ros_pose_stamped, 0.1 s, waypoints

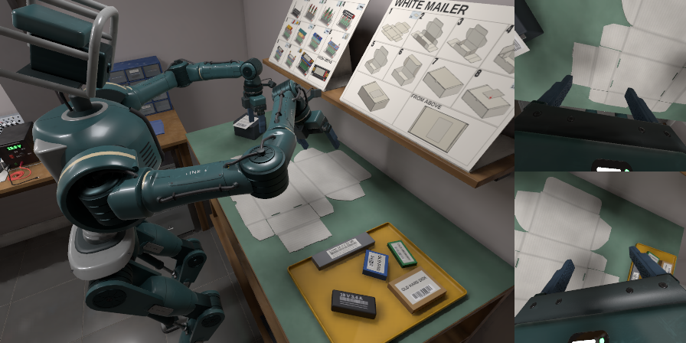R 617 -118 221, 50 -10 -86, 44 -83 35, 101. L 526 176 182, -1 -4 -100, -1 -100 4, 96. Base. Camera 177 -742 703, 27 75 -61, 92 -39 -8
right_pose: {position: {x: 0.6167, y: -0.1177, z: 0.2214}, orientation: {x: 0.928, y: 0.266, z: 0.233, w: 0.121}}
right_gripper: {position: 0.1005}
left_pose: {position: {x: 0.5262, y: 0.1757, z: 0.1824}, orientation: {x: 1.000, y: -0.003, z: -0.004, w: 0.018}}
left_gripper: {position: 0.0961}
base: {forward: 0.0000, left: 0.0000, turn_left: 0.000}

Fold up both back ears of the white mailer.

right_pose: {position: {x: 0.6156, y: -0.1275, z: 0.1994}, orientation: {x: 0.955, y: 0.215, z: 0.187, w: 0.089}}
left_pose: {position: {x: 0.5401, y: 0.1695, z: 0.1654}, orientation: {x: 1.000, y: -0.003, z: 0.000, w: 0.009}}
left_gripper: {position: 0.0979}
base: {forward: 0.0004, left: 0.0002, turn_left: 0.001}
